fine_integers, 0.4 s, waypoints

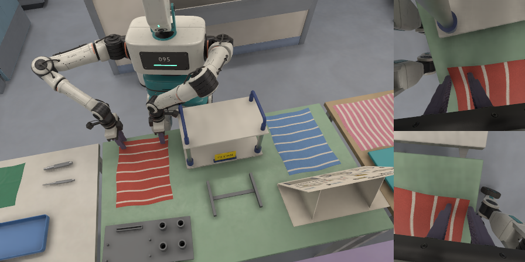R 324 -244 15, -1 10 -100, -98 -20 -1, 38. L 283 -49 14, 1 -3 -100, 98 20 0, 38. Base. Camera 1032 244 1142, -58 -9 -81, -8 100 -5
32353,-24354,1452,-23757,19479,1095,3751,28253,-4945,1381,19666,24128,-308,3834,0,0,0

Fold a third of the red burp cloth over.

32820,-24327,1058,-23773,19481,1171,2174,28760,-4849,987,19666,24128,-308,1850,5,2,1
